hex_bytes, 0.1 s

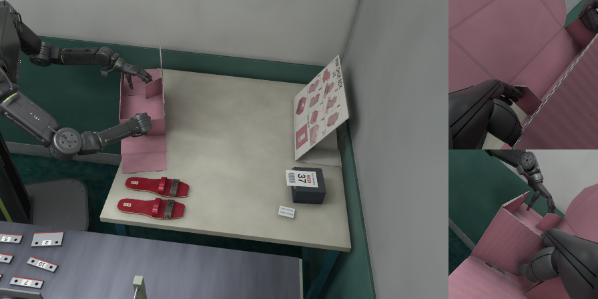R -293 1214 1294, -13 97 19, -8 -20 98, 0, tips 11 38 103, 18 45 106, 3 49 106, -11 39 102, -23 41 92. L -320 1188 1564, 42 91 -9, -89 43 19, 81, tips 13 11 103, 17 -87 104, 3 -90 105, -11 -90 102, -24 -88 86. Base. Camera 2045, 4 71 70, 100 -6 0

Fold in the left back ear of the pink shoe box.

8017FB7FF800800800FF780080080080080080080080080080080080080080080085C76A8487FE7D178B000800800800800800800800800800800800800800800800800800800
